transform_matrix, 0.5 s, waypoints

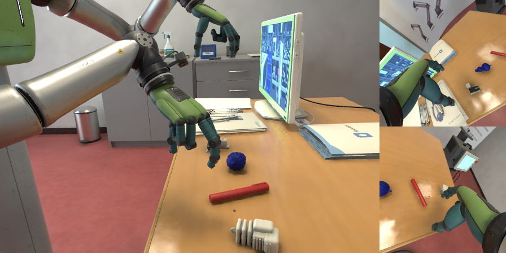R 531 -43 117, 1 1 -100, 89 -46 0, 83, tips 15 -1 124, 23 94 125, 6 99 125, -10 40 66, -21 39 60. L 540 284 287, -1 -1 -100, -100 -1 1, 87, tips 15 5 124, 24 -95 126, 6 -99 125, -10 -40 66, -21 -39 60. Camera 639 -523 333, -21 93 -31, 98 21 -5
right matrix: 0.457 0.889 0.006 0.531 0.889 -0.458 0.009 -0.043 0.011 0.001 -1.000 0.117; gripper: 0.083; thumb: 0.015 -0.001 0.124; index: 0.023 0.094 0.125; middle: 0.006 0.099 0.125; ring: -0.010 0.040 0.066; little: -0.021 0.039 0.060
left matrix: 0.014 -1.000 -0.011 0.540 -1.000 -0.013 -0.012 0.284 0.012 0.011 -1.000 0.287; gripper: 0.087; thumb: 0.015 0.005 0.124; index: 0.024 -0.095 0.126; middle: 0.006 -0.099 0.125; ring: -0.010 -0.040 0.066; little: -0.021 -0.039 0.060

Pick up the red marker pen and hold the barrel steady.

right matrix: 0.715 0.699 0.005 0.564 0.699 -0.715 0.007 -0.027 0.008 -0.001 -1.000 0.111; gripper: 0.041; thumb: 0.015 0.019 0.124; index: 0.023 0.075 0.125; middle: 0.006 0.076 0.125
left matrix: 0.109 -0.991 -0.082 0.540 -0.992 -0.103 -0.073 0.284 0.064 0.090 -0.994 0.287; gripper: 0.047; thumb: 0.015 -0.015 0.124; index: 0.024 -0.078 0.126; middle: 0.006 -0.080 0.125; ring: -0.010 -0.040 0.067
